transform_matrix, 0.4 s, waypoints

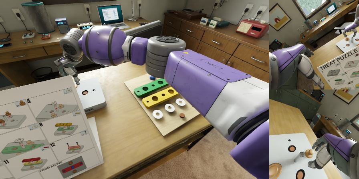R 675 39 91, 0 0 -100, 83 56 0, 47, tips 15 16 124, 24 78 125, 6 78 125, -10 42 60. L 453 398 347, 0 0 -100, -100 0 0, 96, tips 15 12 123, 21 -106 124, 4 -106 125, -13 -107 122. Base. Head -27 45. Camera 178 -37 441, 62 -32 -71, -46 -89 0
right matrix: -0.561 0.828 0.004 0.675 0.828 0.561 0.001 0.039 -0.002 0.004 -1.000 0.091; gripper: 0.047; thumb: 0.015 0.016 0.124; index: 0.024 0.078 0.125; middle: 0.006 0.078 0.125; ring: -0.010 0.042 0.060
left matrix: 0.000 -1.000 -0.001 0.453 -1.000 0.000 -0.002 0.398 0.002 0.001 -1.000 0.347; gripper: 0.096; thumb: 0.015 0.012 0.123; index: 0.021 -0.106 0.124; middle: 0.004 -0.106 0.125; ring: -0.013 -0.107 0.122
base: 0.000 0.000 0.000
head: -0.477 0.793

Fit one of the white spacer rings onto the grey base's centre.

right matrix: -0.709 0.705 0.002 0.568 0.705 0.709 0.002 -0.060 0.000 0.003 -1.000 0.098; gripper: 0.066; thumb: 0.015 0.006 0.124; index: 0.024 0.087 0.125; middle: 0.006 0.087 0.125; ring: -0.010 0.040 0.066
left matrix: 0.001 -1.000 -0.001 0.453 -1.000 -0.001 -0.001 0.398 0.001 0.001 -1.000 0.348
